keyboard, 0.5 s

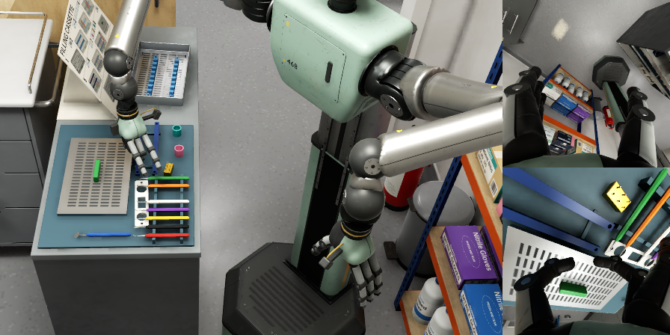R -251 1421 1358, 9 99 -15, 58 -17 -80, 25, tips 0 -25 129, 23 102 129, 0 18 131, -23 103 129. L 263 1137 780, 0 100 0, -68 0 74, 126, tips 0 76 145, 23 -74 147, 0 -74 147, -23 -74 147. Base. Camera 1487, 5 73 68, 100 -6 0

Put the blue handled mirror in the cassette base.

R> a20 f2 s117 k1 e14 l1 x11 thumb 0 3 -1 index 0 -2 2 middle 0 -7 -3 ring 0 -3 2
